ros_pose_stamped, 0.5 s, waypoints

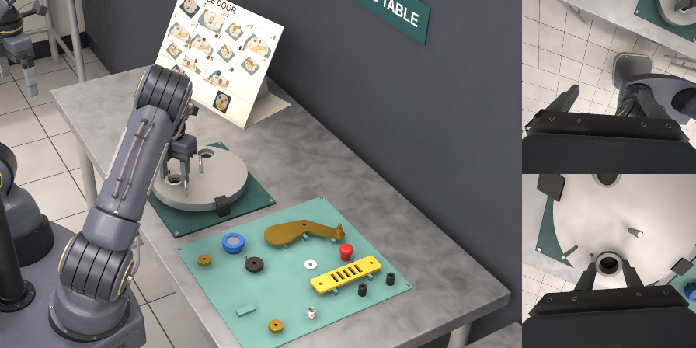R 449 67 55, 1 0 -100, 34 -94 0, 48. L 219 313 309, 0 0 -100, 0 -100 0, 110. Base. Camera -436 -1137 1172, 56 57 -60, 72 -70 1
right_pose: {position: {x: 0.4487, y: 0.0666, z: 0.0555}, orientation: {x: 0.985, y: 0.175, z: 0.003, w: 0.000}}
right_gripper: {position: 0.0481}
left_pose: {position: {x: 0.2186, y: 0.3126, z: 0.3087}, orientation: {x: 1.000, y: 0.000, z: -0.001, w: 0.000}}
left_gripper: {position: 0.1100}
base: {forward: 0.0000, left: 0.0000, turn_left: 0.000}

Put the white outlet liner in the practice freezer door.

right_pose: {position: {x: 0.4484, y: 0.0662, z: 0.0513}, orientation: {x: 0.985, y: 0.175, z: 0.002, w: 0.000}}
right_gripper: {position: 0.0621}
left_pose: {position: {x: 0.2186, y: 0.3128, z: 0.3086}, orientation: {x: 1.000, y: 0.000, z: -0.001, w: 0.000}}
base: {forward: 0.0004, left: -0.0006, turn_left: 0.001}
